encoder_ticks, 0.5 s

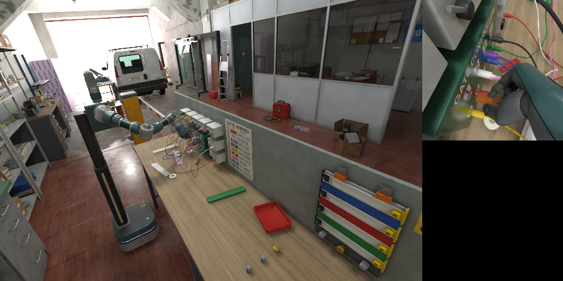R joints 57 42 -66 87 31 -88 148, 654 -253 1029, 52 19 -83, -5 -97 -26, 3, tips 16 34 124, 16 60 125, 7 45 65, -10 42 57, -22 41 52. Torso joints 866. Base. Camera 80 -1814 1763, 40 80 -44, 86 -49 -11
2696,2523,1291,3039,2399,1043,3735,3,16,34,124,16,60,125,7,45,65,-10,42,57,-22,41,52,866,0,0,2048

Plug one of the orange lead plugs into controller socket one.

2698,2521,1292,3035,2398,1044,3733,0,16,41,122,17,53,123,7,45,65,-10,42,57,-21,41,52,866,0,0,2048
